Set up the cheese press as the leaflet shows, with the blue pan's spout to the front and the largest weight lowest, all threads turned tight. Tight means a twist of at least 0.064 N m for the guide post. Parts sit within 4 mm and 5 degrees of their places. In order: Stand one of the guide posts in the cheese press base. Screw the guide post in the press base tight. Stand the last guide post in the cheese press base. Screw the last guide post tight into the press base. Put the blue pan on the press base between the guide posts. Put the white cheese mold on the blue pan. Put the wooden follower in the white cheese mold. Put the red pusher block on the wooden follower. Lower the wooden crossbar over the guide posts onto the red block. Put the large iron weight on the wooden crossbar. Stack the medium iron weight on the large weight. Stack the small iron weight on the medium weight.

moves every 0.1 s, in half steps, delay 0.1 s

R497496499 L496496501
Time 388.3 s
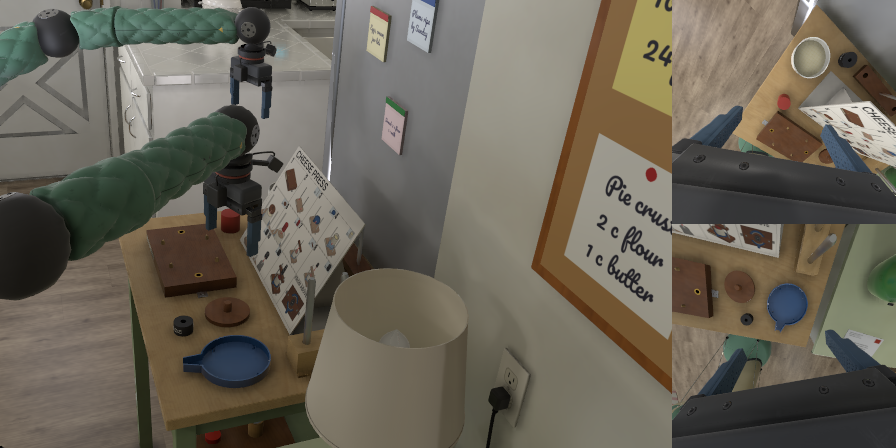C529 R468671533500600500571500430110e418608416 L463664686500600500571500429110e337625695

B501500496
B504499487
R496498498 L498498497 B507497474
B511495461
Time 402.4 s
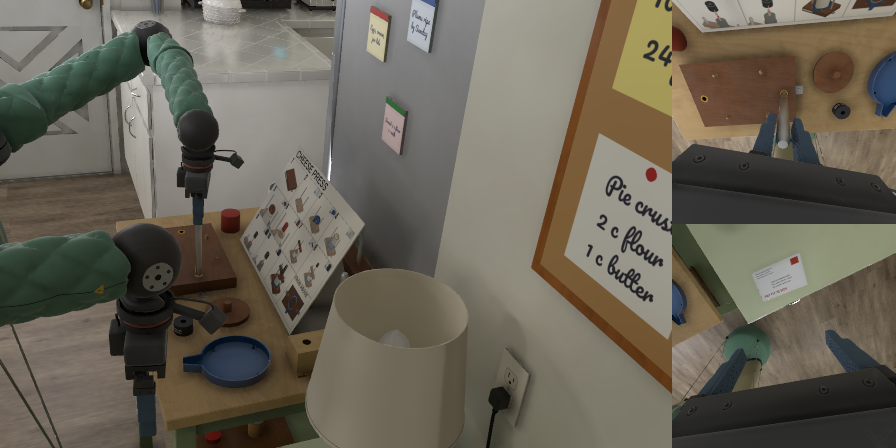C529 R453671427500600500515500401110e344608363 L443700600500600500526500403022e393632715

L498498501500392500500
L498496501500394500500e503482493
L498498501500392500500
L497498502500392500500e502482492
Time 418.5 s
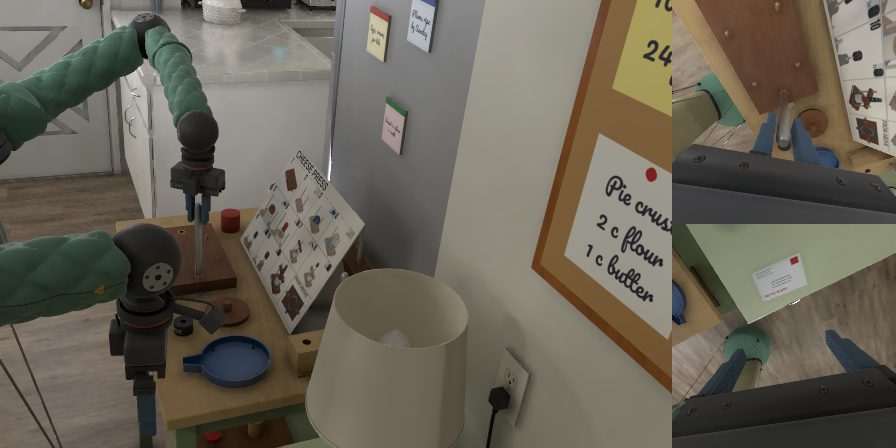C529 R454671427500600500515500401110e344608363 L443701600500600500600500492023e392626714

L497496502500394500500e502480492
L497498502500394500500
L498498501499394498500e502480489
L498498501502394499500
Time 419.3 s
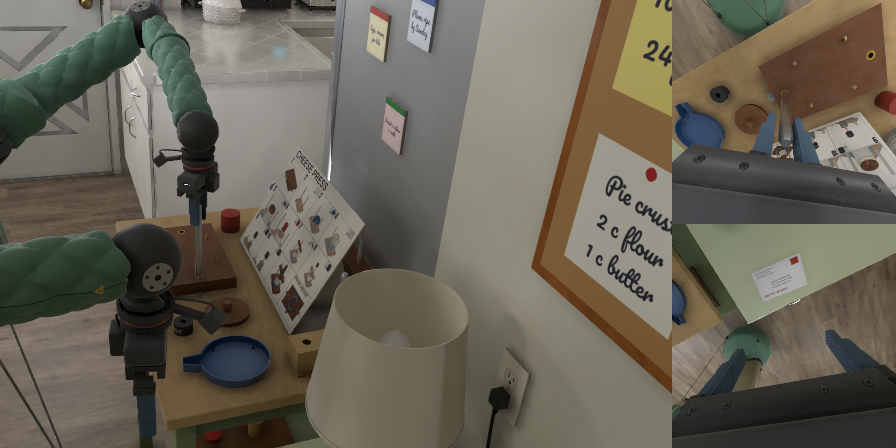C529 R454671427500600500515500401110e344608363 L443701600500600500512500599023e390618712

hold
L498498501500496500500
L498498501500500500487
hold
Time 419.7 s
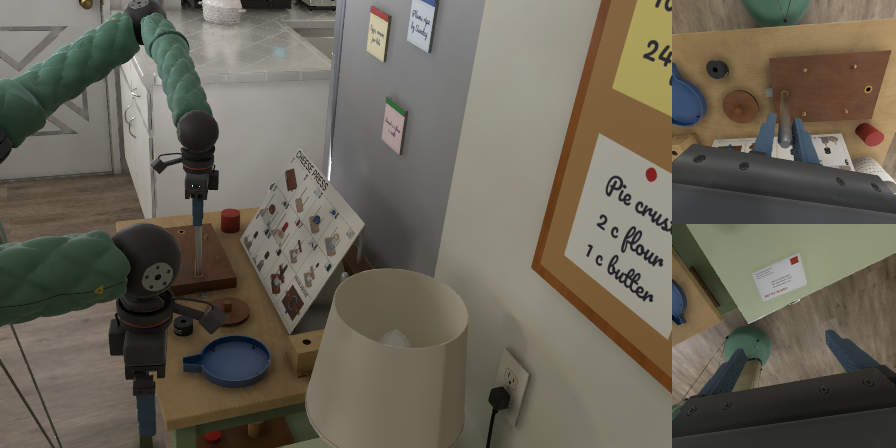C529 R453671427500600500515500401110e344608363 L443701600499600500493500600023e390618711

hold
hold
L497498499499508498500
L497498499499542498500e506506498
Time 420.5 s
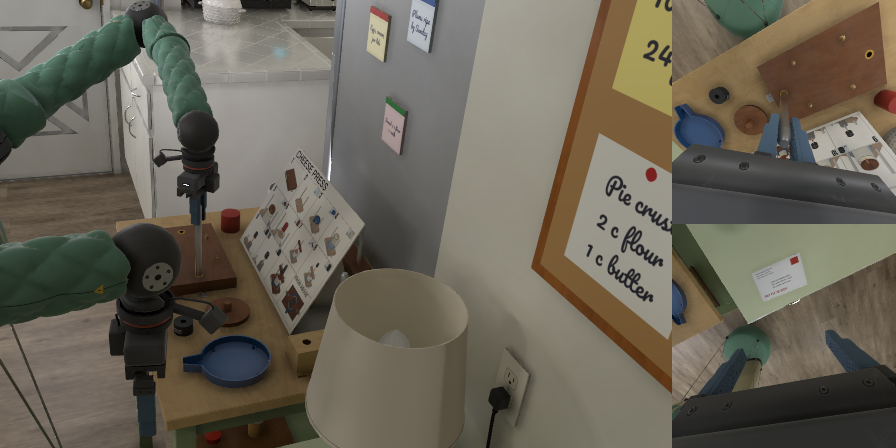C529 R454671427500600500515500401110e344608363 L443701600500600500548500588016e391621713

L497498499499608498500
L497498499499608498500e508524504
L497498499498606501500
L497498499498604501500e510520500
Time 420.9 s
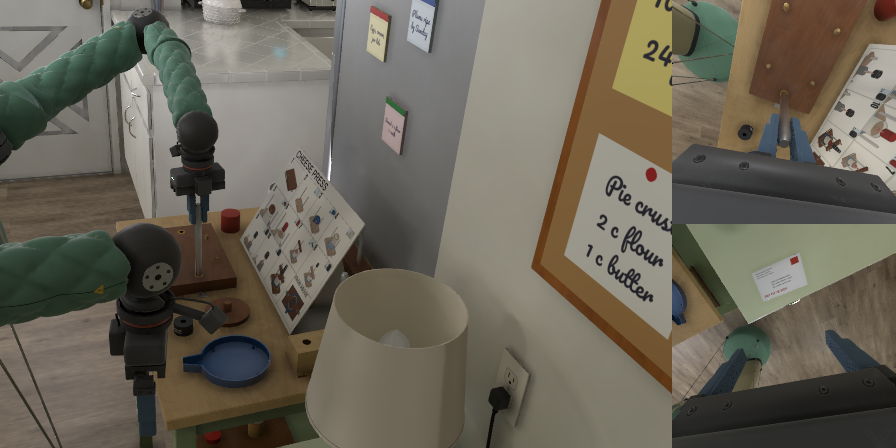C529 R454671427500600500515500401110e344608363 L443701600500600501595500530016e392626714

L497498499498608501500
L497498499498608501500e508520502
L497498499498606501500
L497498499498606501500e509520499
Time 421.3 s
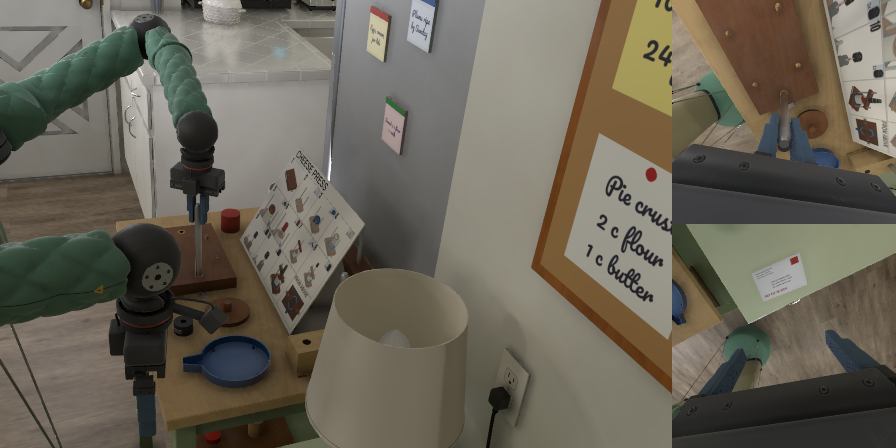C529 R454671427500600500515500401110e344608363 L443701600500600501590500456016e393629715

L497498499498606501500
L497498499498606501500e507518500
L497498499498602501500
L497498499498584501500
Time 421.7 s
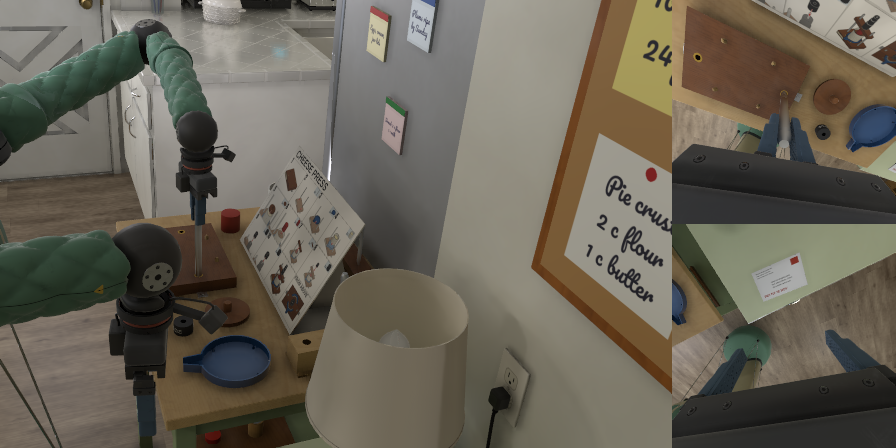C529 R453671427500600500515500401110e344609363 L443701600500600500534500406016e393633715

L497498499498562501500e508512497
L497498499500552500500
L497498499500548500500
L499498498500532500500
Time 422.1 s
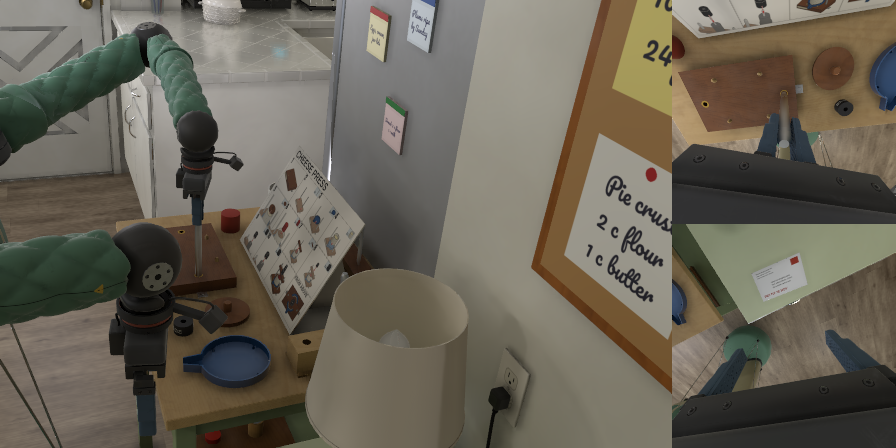C529 R453671427500600500515500401110e344608363 L443701600500600500491500400016e393634716

hold
hold
L498498501500500500500
hold
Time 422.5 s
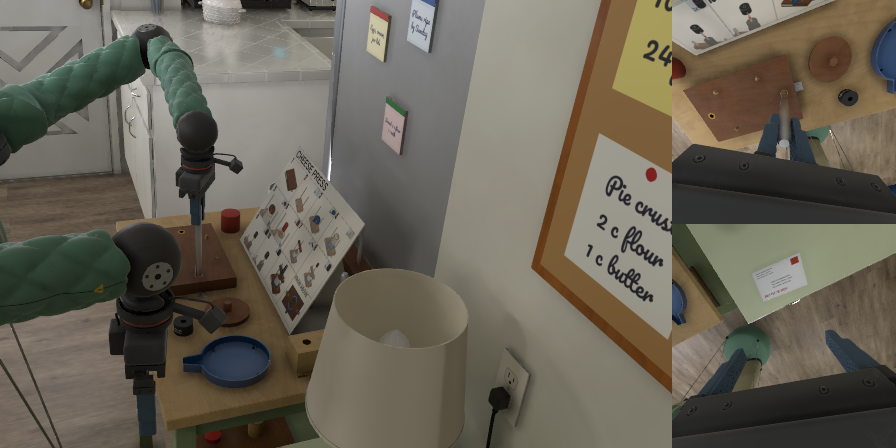C529 R453671427500600500515500401110e344608363 L442701600500600500482500402016e393635716

hold
hold
L497498502
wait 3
L498498501500500500520
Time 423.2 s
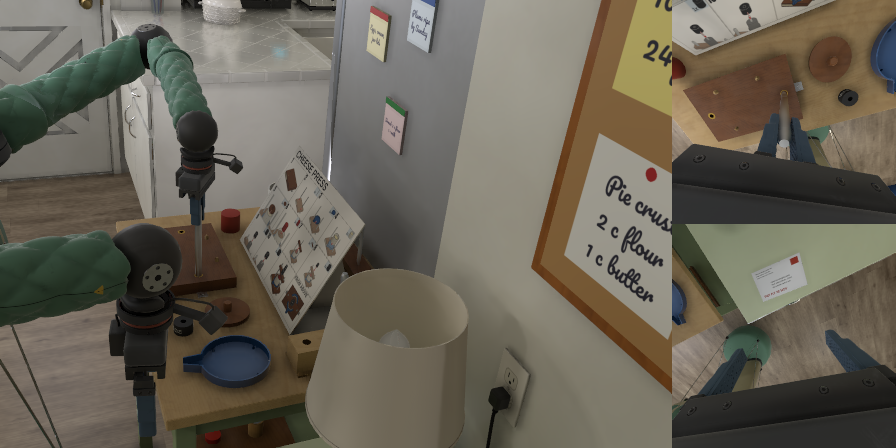C529 R453671427500600500515500401110e344608363 L442701600500600500483500402016e393635716

hold
hold
hold
hold
L497482502500502500500
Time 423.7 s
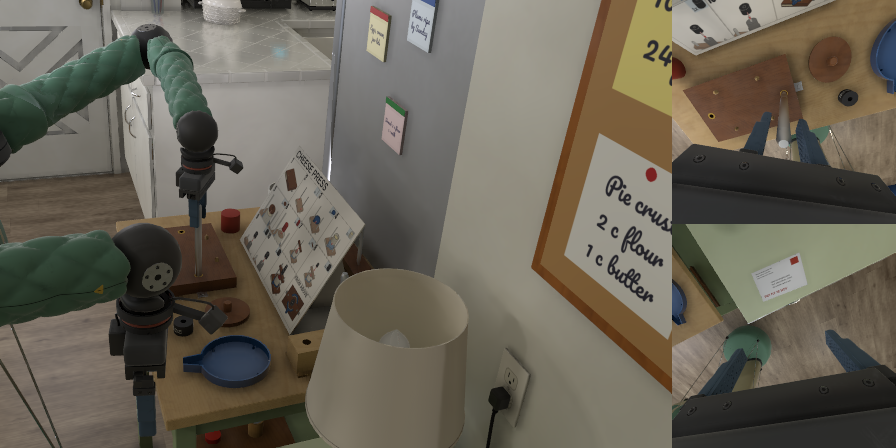C529 R454671427500600500515500401110e344608363 L443701600500600500483500402036e393635716

L498456501
L502426496
L507404493500498500500e503454483
L530412477500486500500
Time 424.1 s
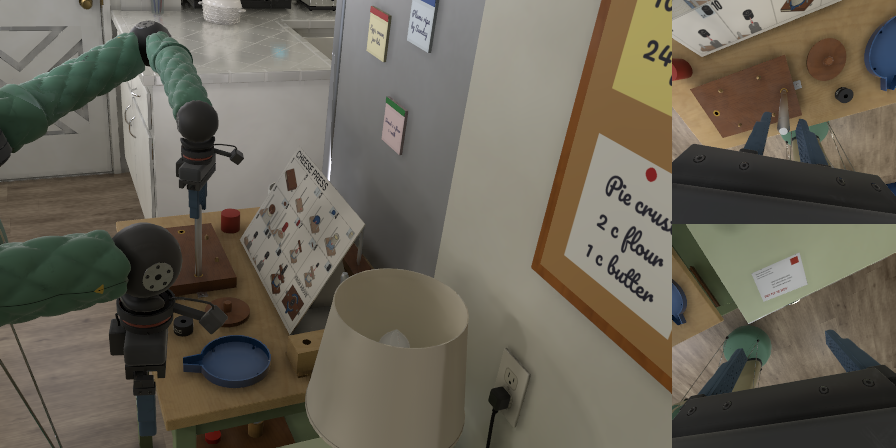C529 R453671427500600500515500401110e344608363 L443690600500600500482500402036e392629714

L562442452500470500504
L588474437500460500500
L599488432500456500500e581476420
L594492433499458498500e576476416
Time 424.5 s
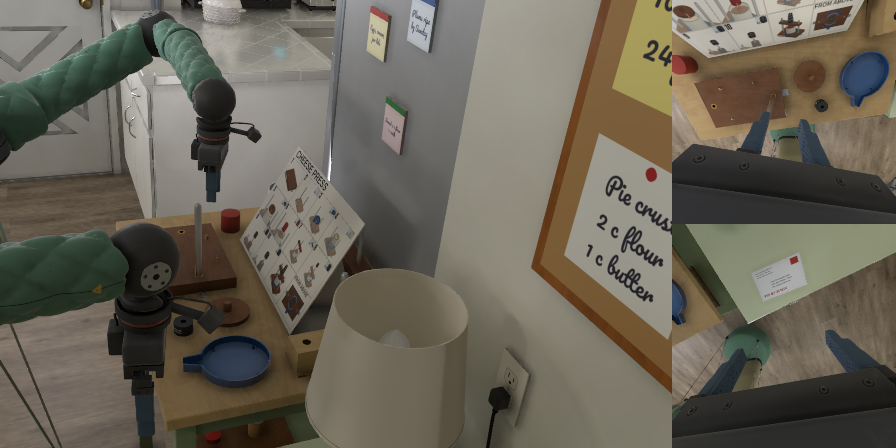C529 R454672427500600500515500401110e344608363 L458679589499600500504500400040e406621701

L592494432499458498500e572478414
L592496432499456498500
L596498431499454498500
L596498431499456498500
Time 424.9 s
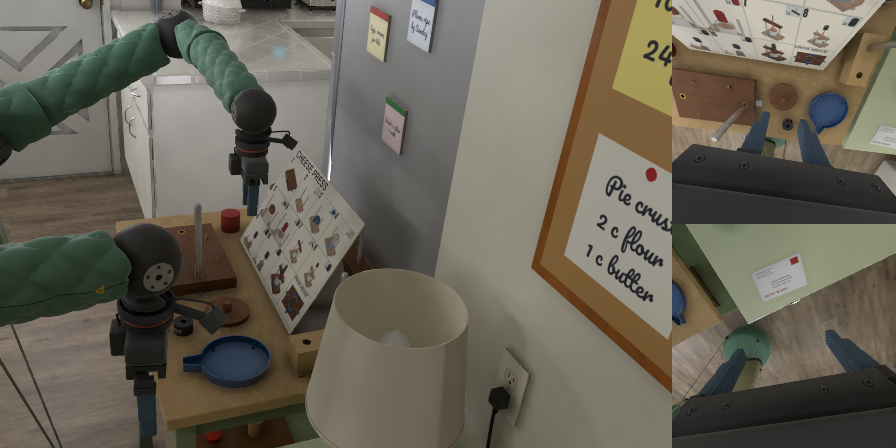C529 R453671427500600500515500401110e344608363 L478679575499600500535501406040e420617684

L598500430501456497500
L596502431501456497500e559494396
L596502431499456498500
L593502434499456498500
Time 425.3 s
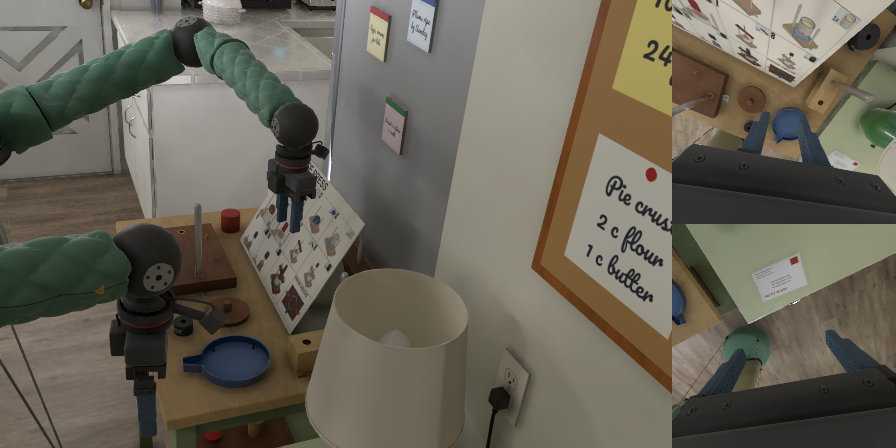C529 R454672427500600500515500401110e344608363 L499679560499600500563501423040e432616663

L591506435501458497500
L585512439501462497500
L571518448499468498500
L548522467499478498500
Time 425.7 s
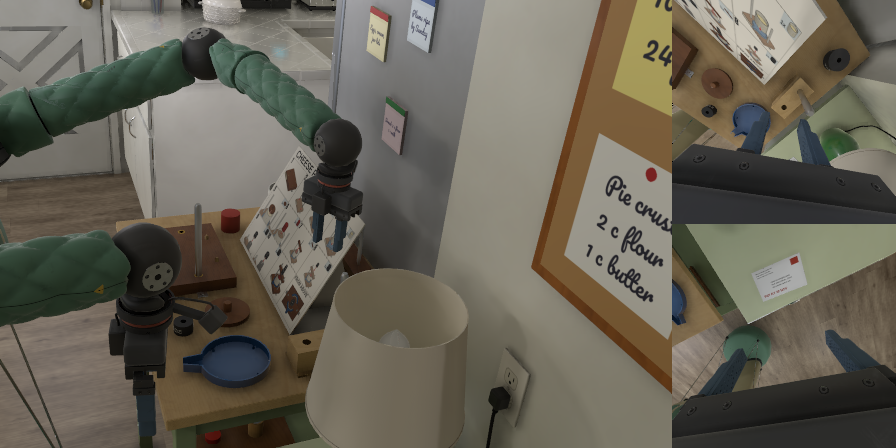C529 R454672427500600500515500401110e344608364 L518681546499600500583501444040e440619644

L529524482501486497500
L513518494501492497500
hold
L498498501499500498500
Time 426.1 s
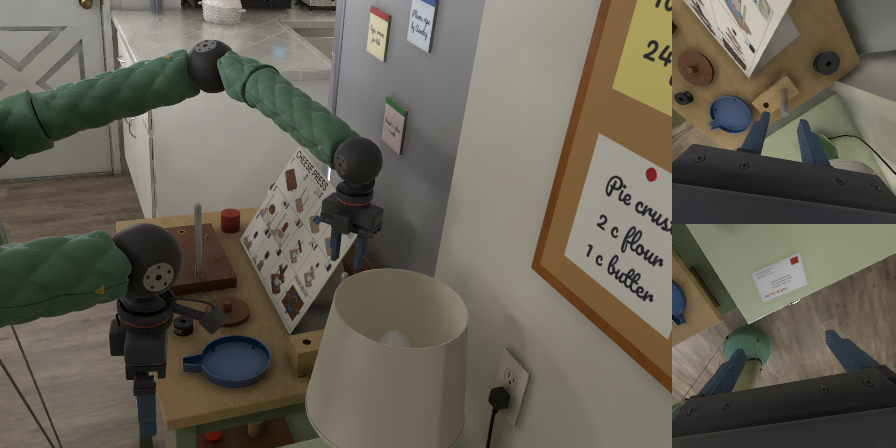C529 R454671427500600500515500401110e343608364 L524686542499600500588501452040e443621640

hold
hold
L498512504
L497534502e509522489
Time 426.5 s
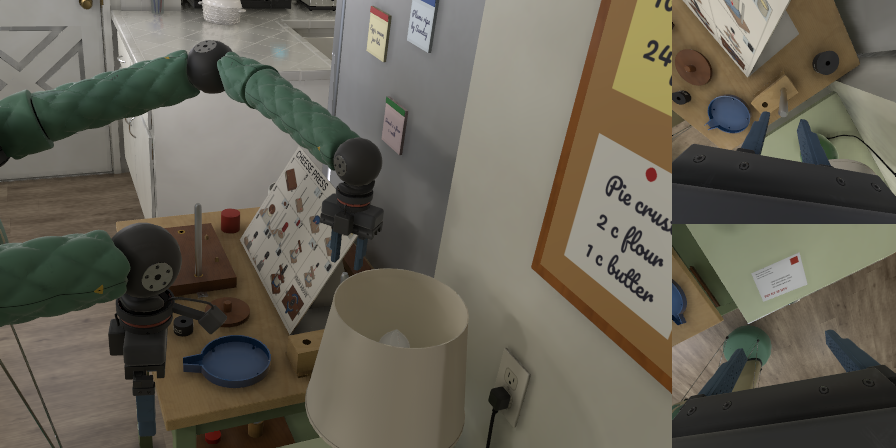C529 R453671427500600500515500401110e343608363 L524686542500600500588500452040e443622640

L497552502e513530486
L497560502e515536487
L497558502e514536488
L497544502500500500460
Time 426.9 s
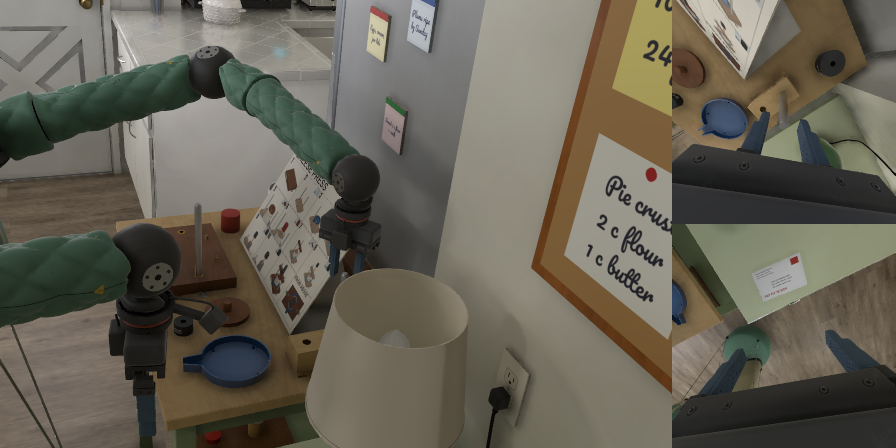C529 R454671427500600500515500401110e344608364 L524698542500600500588500452040e444626640

L497524502
L497508502
hold
hold
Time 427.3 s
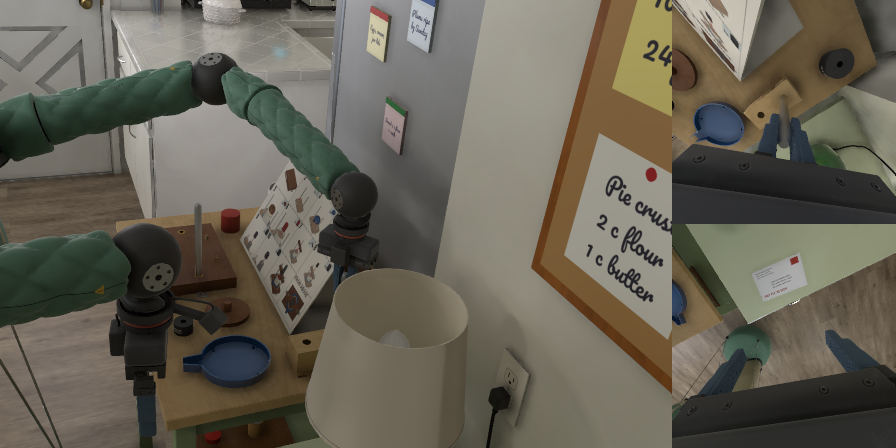C529 R453671427500600500515500401110e343608364 L524703542500600500588500452015e445628640

L497482502
L497458502
L498432501
L497416502
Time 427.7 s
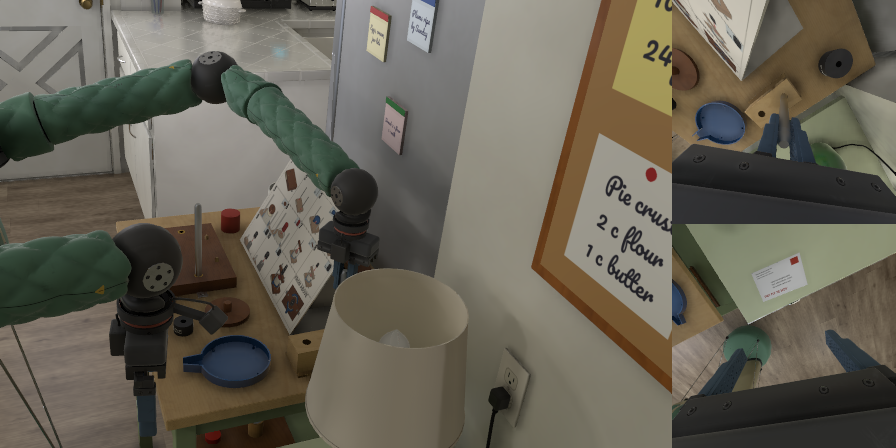C529 R454672427500600500515500401110e343608364 L524698542500600500588500452015e444625640

L490402507499494498500
L481386518499488498500
L462394543500472500500e470446528
L436418569500452500500e458444558
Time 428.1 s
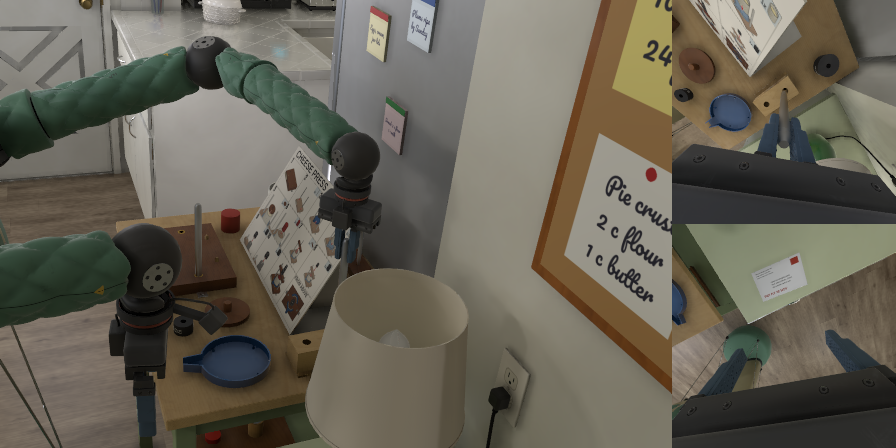C529 R454672427500600500515500401110e343608364 L522678544500600500590500457015e438614644

L419452590500438500500e449452584
L412478597498432501500e444464592
L410494598498430501500e441472591
L410504598500428500500e436476590
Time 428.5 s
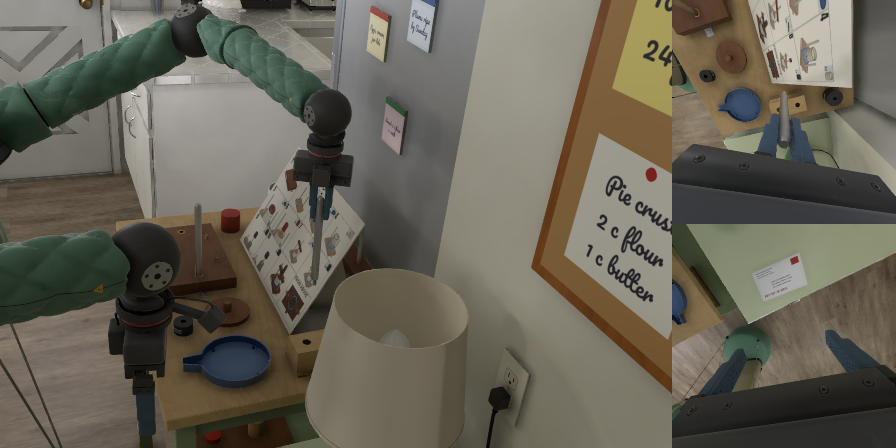C529 R453671427500600500515500401110e343608363 L505669563500600500600500501015e425604666

L410508598501428502500e433478585
L408510600501430502500e429482583
L407510601500428500500e424486584
L407510601500428500500e419490583
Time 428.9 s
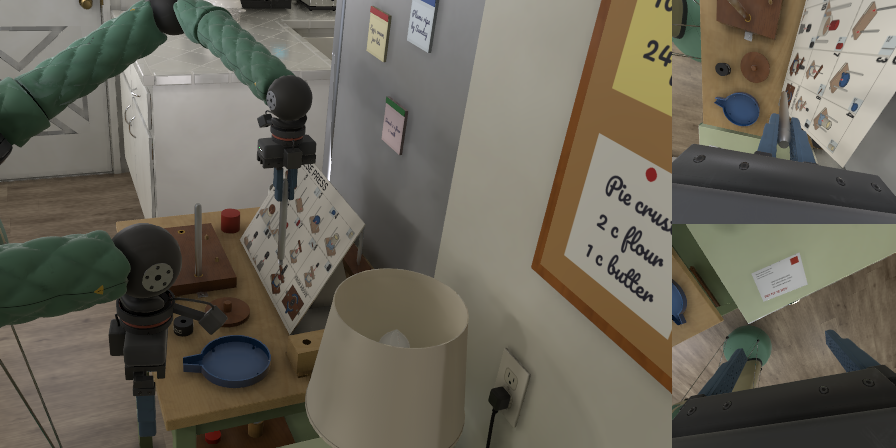C529 R454672427500600500515500401110e343608363 L486671583500600500586500550015e407599686

L408510600498430501500e417494577
L407512601501428502500e412498577
L408512600501428502500e410502574
L410512598500430500500e405508573
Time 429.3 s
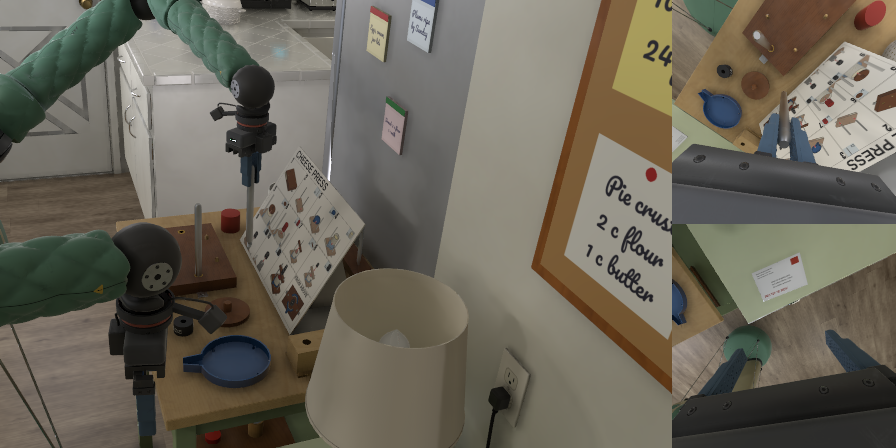C529 R453671427500600500515500401110e344608363 L467674603500600500550500586015e386598703

L408512600500428500500e397516573
L407512598500430500500e397524569
L410512598499430503500e394534568
L410516598499430503500e391546568
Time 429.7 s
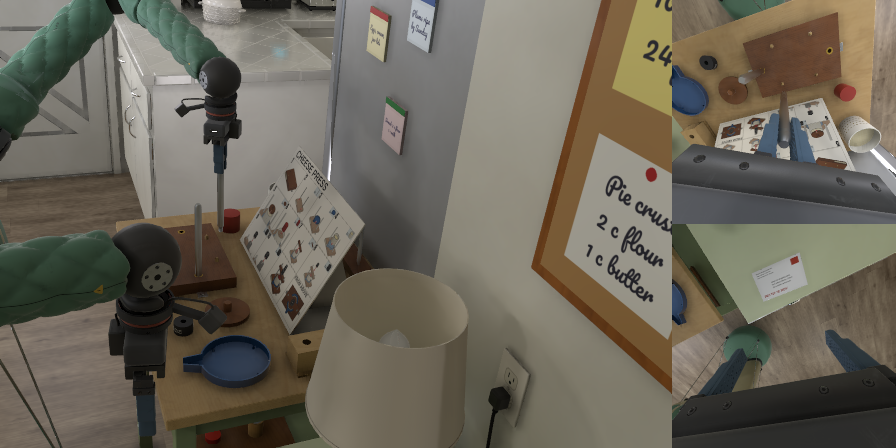C529 R453671427500600500515500401110e344609363 L448677623501600500502500600015e362603719

L410524598501430502500e390560566
L410532596500430500500e387578566
L423542582500440500500e407598559
L441556562500456500500e440610546
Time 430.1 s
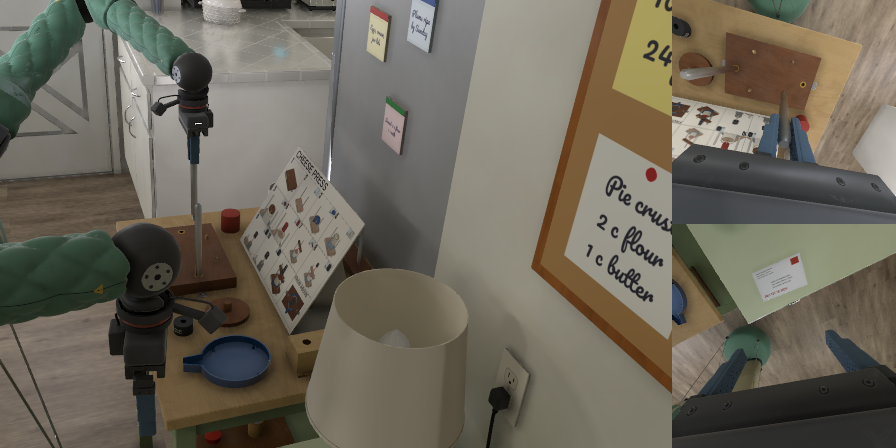C529 R453671427500600500515500401110e344609363 L430683643500600500453500588015e338620733

L467556537501474502500e476592531
L487548516e498564518
L495530503e509530506
Le507512503
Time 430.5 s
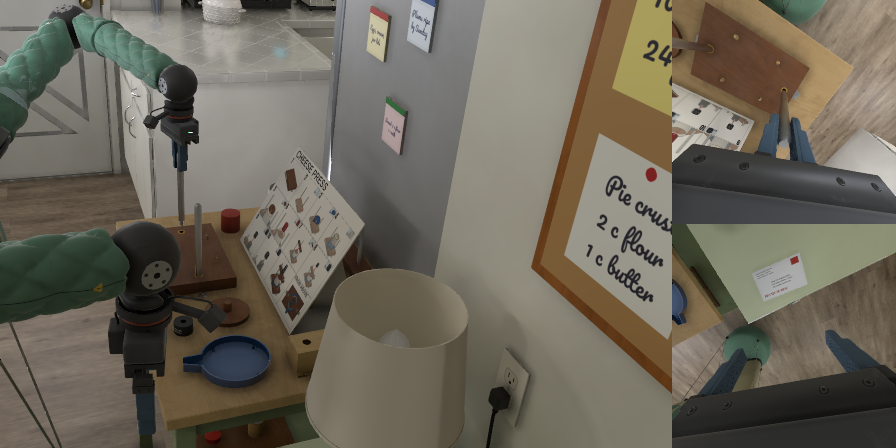C529 R454671427500600500515500401110e344609363 L424694650500600500440500580015e335634738

L496498498
hold
hold
hold
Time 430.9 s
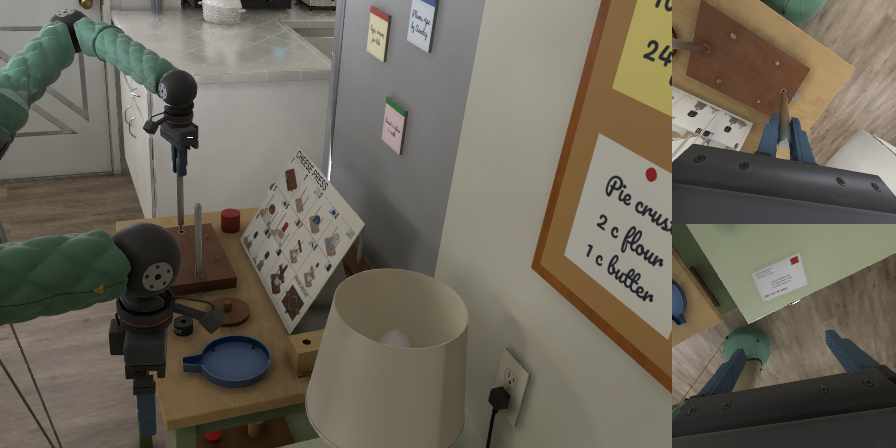C529 R453671427500600500515500401110e344608363 L424695649500600500440499580015e335635738

hold
L500496500
hold
hold
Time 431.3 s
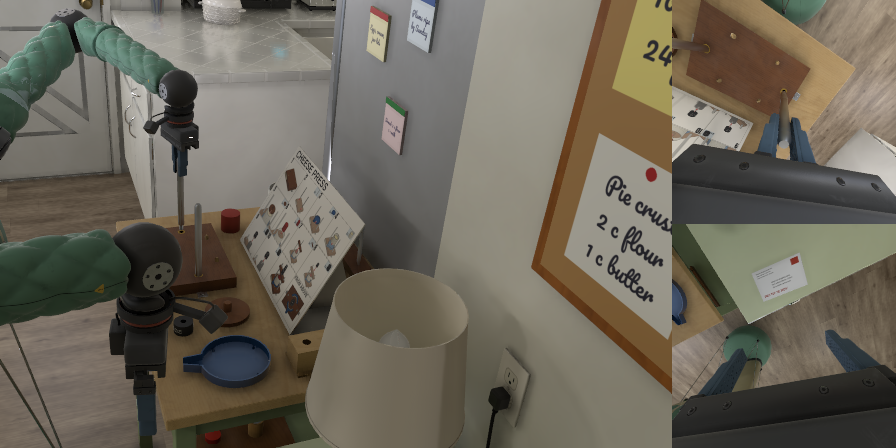C529 R454671427500600500515500401110e344608363 L424695649500600500440499580015e335635738

hold
L498500501
L497504499
L496506501e508514502
L496506501e508522504
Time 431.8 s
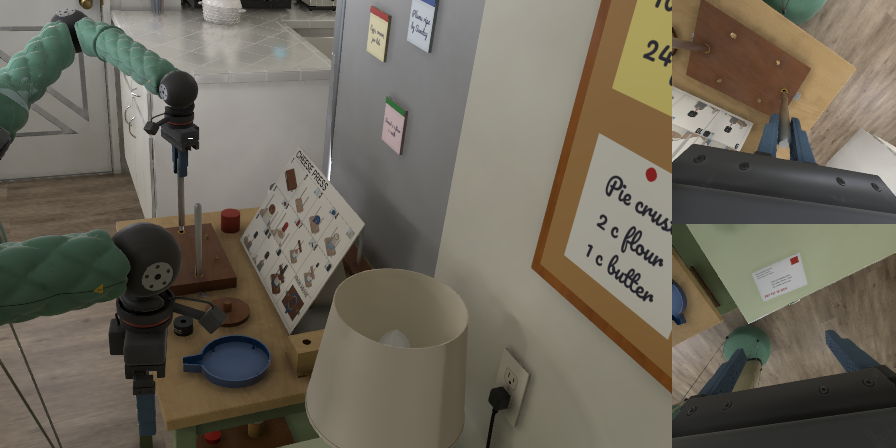C529 R453671427500600500515500401110e344609363 L424696649500600500440500580015e335636738

L497508502e508514502
L498506501
L498506501
L497506499
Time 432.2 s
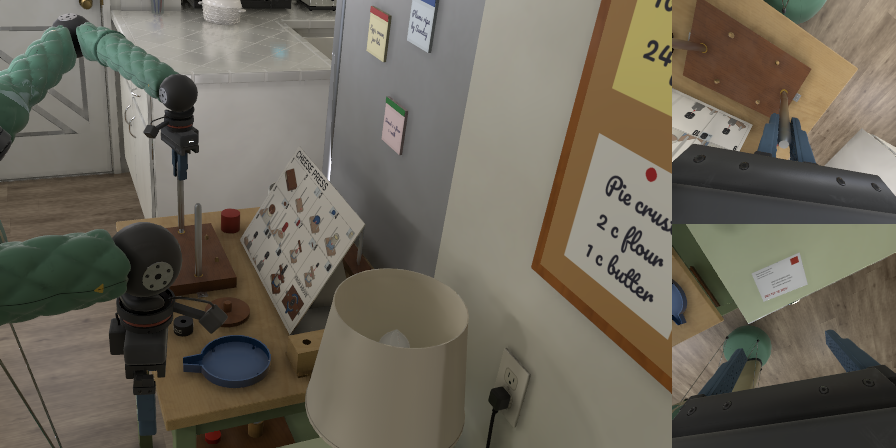C529 R453671427500600500515500401110e344608363 L424698649500600500440500580015e336639738

L497506499
L498506501
L498506501
L497496499
